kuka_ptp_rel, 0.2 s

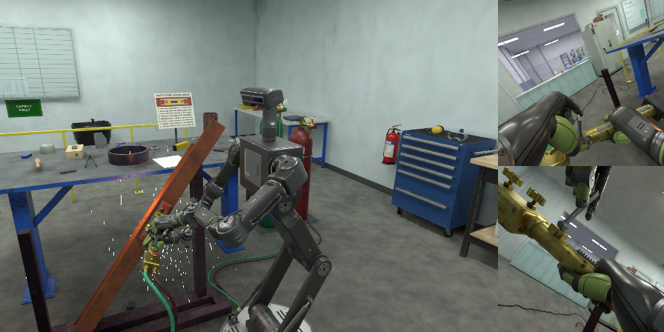R joints 20 32 -60 73 -88 -46 137, 565 -197 780, 81 8 -58, 58 0 81, 0, tips 76 59 99, 20 34 82, 6 28 75, -8 25 73, -19 25 74. L joints 61 15 -94 98 -2 -56 96, 501 -116 902, 31 -37 -88, -87 25 -42, 26, tips 15 -19 125, 15 -75 126, 6 -43 74, -10 -40 66, -22 -39 59. Torso joints 466. Base. Camera 700 1199 1606, -42 -86 -29, -90 43 1

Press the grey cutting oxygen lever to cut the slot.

R: PTP_REL {A1 -0.03, A2 0.12, A3 0.06, A4 0.20, A5 0.12, A6 0.05, A7 -0.12}
L: PTP_REL {A1 0.03, A2 -0.05, A3 0.03, A4 -0.04, A5 0.07, A6 0.00, A7 -0.04}
L: GRIP(26.0)
